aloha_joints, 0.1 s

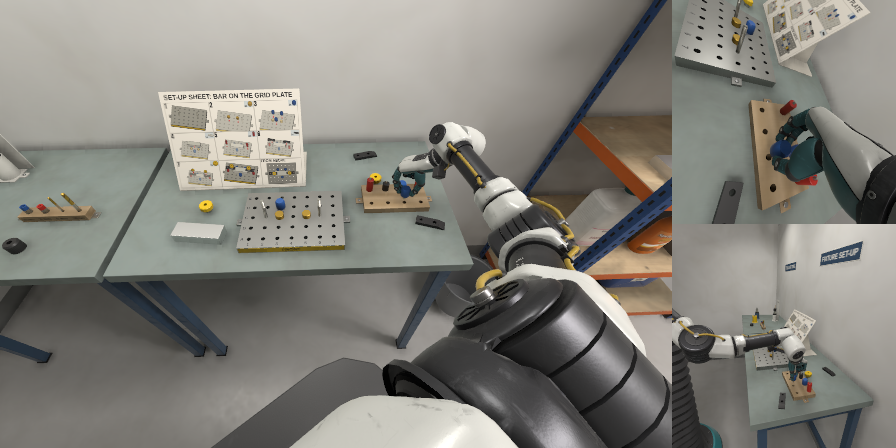R joints 17 56 66 79 -66 -47, 444 -585 73, 0 1 -100, 93 37 0, 21, tips 15 29 124, 24 64 125, 6 64 125, -10 40 60, -21 40 55. Torso joints 441. Base. Head -35 50. Camera 55 -52 679, 52 -37 -77, -58 -81 0
[0.293, 0.977, 1.147, 1.373, -1.143, -0.818, 0.21, 0.015, 0.029, 0.124, 0.024, 0.064, 0.125, 0.006, 0.064, 0.125, -0.010, 0.040, 0.060, -0.021, 0.040, 0.055, 0.441, 0.000, 0.000, 0.000, -0.619, 0.879]

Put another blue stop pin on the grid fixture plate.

[0.186, 1.032, 1.425, 1.314, -1.104, -0.509, 0.06, 0.017, 0.047, 0.118, 0.023, 0.055, 0.122, 0.006, 0.055, 0.122, -0.010, 0.041, 0.057, -0.021, 0.041, 0.053, 0.441, 0.000, 0.000, 0.000, -0.618, 0.879]
